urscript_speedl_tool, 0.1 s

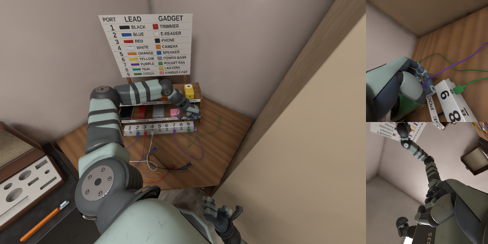R 109 456 62, 7 -99 10, -88 -1 48, 14, tips 15 21 91, 14 58 92, 6 36 62, -9 34 55. L 56 552 492, -2 100 2, -97 -2 -25, 0, tips 15 -31 90, 16 -45 91, 6 -38 53, -8 -36 47. Base. Head 40 49. Camera 1467, 0 76 65, 100 0 0

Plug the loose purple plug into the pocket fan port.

speedl(in_tool([0.000, 0.000, 0.000, 0.00, 0.00, 0.00]), a=5) # right
rq_move(211) # right
set_thumb([0.000, 0.000, 0.000]) # right
set_index([0.000, 0.000, 0.000]) # right
set_middle([0.000, 0.000, 0.000]) # right
set_ring([0.000, 0.000, 0.000]) # right
speedl(in_tool([-0.004, -0.005, 0.011, 0.00, 0.18, 0.13]), a=5) # left
rq_move(255) # left
set_thumb([0.000, 0.000, 0.000]) # left
set_index([0.000, 0.000, 0.000]) # left
set_middle([0.000, 0.000, 0.000]) # left
set_ring([0.000, 0.000, 0.000]) # left
set_base([0.000, 0.000, 0.00])
set_head([0.00, 0.00])
